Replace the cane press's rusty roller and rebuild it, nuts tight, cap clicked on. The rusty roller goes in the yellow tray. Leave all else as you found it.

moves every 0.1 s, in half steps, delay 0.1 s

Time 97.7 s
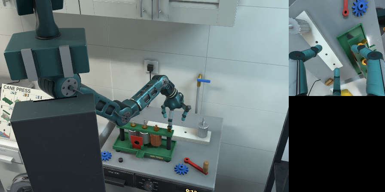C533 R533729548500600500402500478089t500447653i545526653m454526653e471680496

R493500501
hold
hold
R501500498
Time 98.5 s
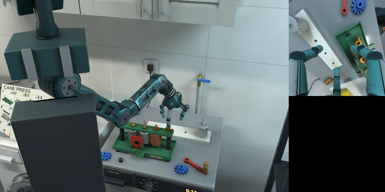C533 R531728547500600500402500478082t500451653i542525653m457525653e470681495

R491472466t500507498i491495498m509495498
R487482440t500502500i499499500m501499500
R485490428t500503499i497498499m503498499
R486498438t500514497i484491495m516491495
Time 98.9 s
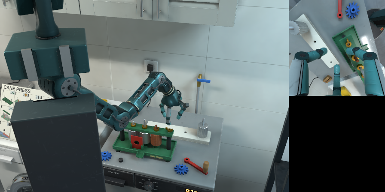C533 R530722540500600500402500478059t500462652i532518652m468519652e469684491

R492500461t500501500i499500500m501500500
R496502482m498501501
R499500497t500493502
hold
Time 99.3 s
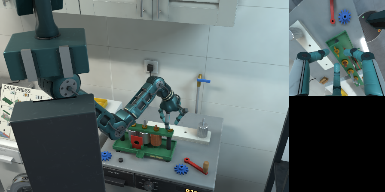C533 R528721531500600500402500478053t500464652i530517652m470517652e466689485

hold
hold
hold
hold
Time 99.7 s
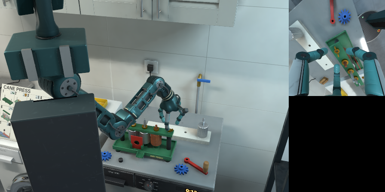C533 R528721531500600500402500478057t500463652i532518652m469518652e466689485

hold
R500520500500516500500t500502500i499499500m501499500
R501538498500530500500t500508500i494497500m506496500
R501544498498530499500t500512500i490494500m510494500
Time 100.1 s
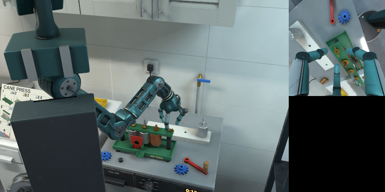C533 R528723531500600500402500482056t500463652i532518652m469518652e466689485

R500536500498520499500t500512500i490494500m510494500
R500522500t500512500i490494500m510494500
Rt500512500i490494500m510494500
Rt500512500i490494500m510494500
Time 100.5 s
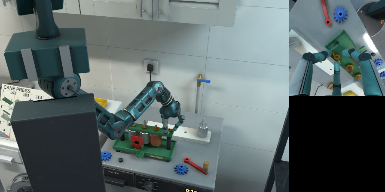C533 R528730531500600499400500497031t500477652i521512652m479512652e465689486

Rt500505500i491495500m506497500
Rt500498500i496497500m505497500
Rt500504498i496498498m505497498
Rt500510496i491494494m511494494
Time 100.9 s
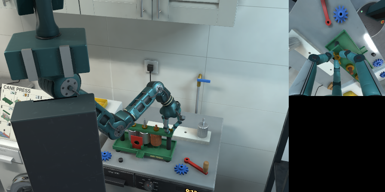C533 R528730531500600500400500497016t500484653i514508654m486508654e465689486

Rt500515494i486492491m515491491
Rt500514493i484491490m516490489
Ri483490490m516490490
R496498498
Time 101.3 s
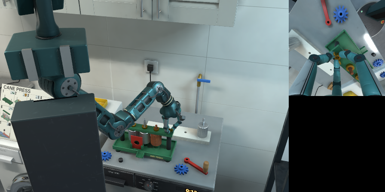C533 R528730531500600499400500497012t500487652i513508652m487507652e465689486

R496488498
R496480495
R490482481
R482492463500496500500t500508496i488493493m511494493
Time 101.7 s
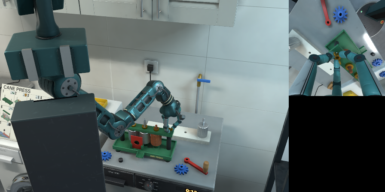C533 R528728531500600499400500497012t500488652i514508652m487507652e465689486

R469510435500494500500
R461528417500490500500m511494494
R458548413500488500500t500509496i487492493m512493494
R461564422500488500500t500508496i487492493m511494494
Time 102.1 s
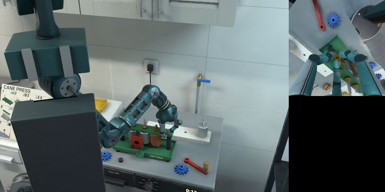C533 R522730519500600500400500493013t500487652i514508652m487508652e458695477

R469580440500488500500m512494494
R477594458500486500500m512494494
R487604474500488500500
R492606485498490499500t500509496m512494494
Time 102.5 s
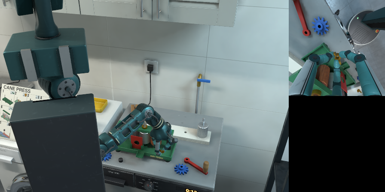C533 R515748505500600500402500482013t500487652i514508652m487508652e445701463

R497586494500494500500t500510495i485491491m514493492
R499564497500496500500t500511494i483490490m516492491
R500542500t500512494i483490489m516492491
R500528500m516492491
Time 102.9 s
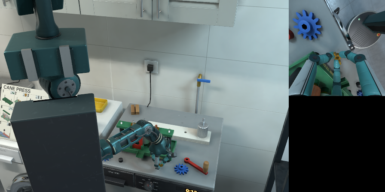C533 R515765504500600499402500478012t500488652i514508652m487508652e444702462

R499514502t500508497i487492493m512495495
Ri488493494m512495495
Rt500509496i486492492m513494493
R500506500t500510495i484490490m515493492
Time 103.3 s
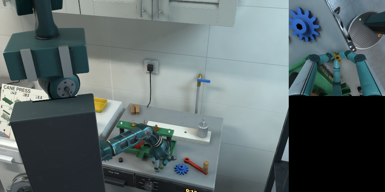C533 R515766504501600500402501478013t500488652i514508652m487507652e444701462

Rt500508496i487492493m512494494
R500504500t500503499i495497498m504498498
Rt500499500i501500500m499500500
R500502500t500498500i501501500m499501500
